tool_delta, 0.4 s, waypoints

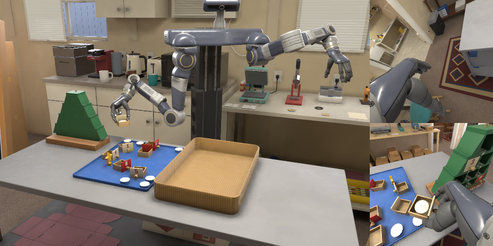R -321 508 1576, 24 81 -53, -91 0 -41, 31, tips 13 14 124, 14 77 125, 7 45 62, -10 43 56, -22 42 51. L 736 294 1588, 0 100 0, -32 0 95, 96, tips 15 12 123, 21 -106 124, 4 -106 125, -13 -107 122, -28 -104 102. Base. Camera 629, 0 32 95, 100 0 0

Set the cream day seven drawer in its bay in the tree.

R435532452471500541485t503535490i506466489m500500500r500500500l500500500 L500500500500500500500 B500500500
